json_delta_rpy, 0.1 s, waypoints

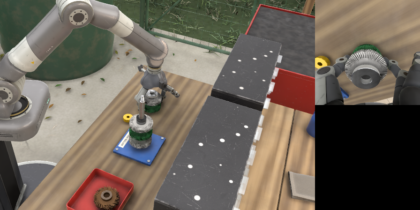R 591 220 25, 0 0 -100, 79 61 0, 88, tips 0 -59 176, 30 124 157, 0 52 178, -30 125 157. Camera 562 -985 1012, 4 77 -64, 100 1 7

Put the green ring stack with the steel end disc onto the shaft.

{"arm": {"position": {"x": -0.1, "y": -0.1, "z": 0.1}, "rotation": {"roll": 0.1, "pitch": -0.6, "yaw": -0.3}, "grip": 0.45, "thumb": {"thumb_x": 0.0, "thumb_y": 25.3, "thumb_z": -2.5}, "index": {"index_x": 0.0, "index_y": -7.1, "index_z": 6.1}, "middle": {"middle_x": 0.0, "middle_y": -38.4, "middle_z": -8.5}, "ring": {"ring_x": 0.0, "ring_y": -7.0, "ring_z": 6.0}}}
